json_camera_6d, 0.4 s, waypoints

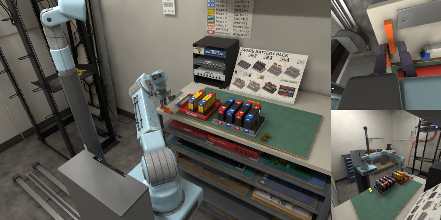R -17 -34 1523, 10 83 54, 60 -49 64, 21. Base. Camera 836, -9 -84 -54
{"arm": {"position": [-0.017, -0.034, 1.523], "rotation": [-0.797, -0.260, 0.545, 0.596, -0.487, 0.639], "gripper": 0.021}, "base": [0.000, 0.000, 0.000]}

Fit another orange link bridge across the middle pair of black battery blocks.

{"arm": {"position": [-0.010, -0.013, 1.539], "rotation": [-0.796, -0.262, 0.545, 0.597, -0.481, 0.642], "gripper": 0.021}, "base": [0.000, 0.001, 0.000]}
